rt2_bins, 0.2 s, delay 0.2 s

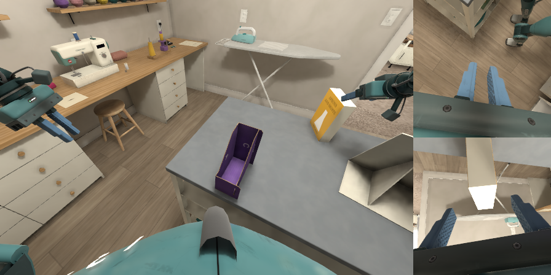R 650 -528 240, 72 -8 -69, 3 100 -8, 85. L 402 391 246, 1 -37 -93, -100 2 -2, 18. Base. Head 3 45. Camera 111 4 540, 71 4 -70, 5 -100 0

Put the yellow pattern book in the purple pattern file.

0 128 128 128 128 128 128 58 128 128 128 128 128 128 213 128 128 128 128 128
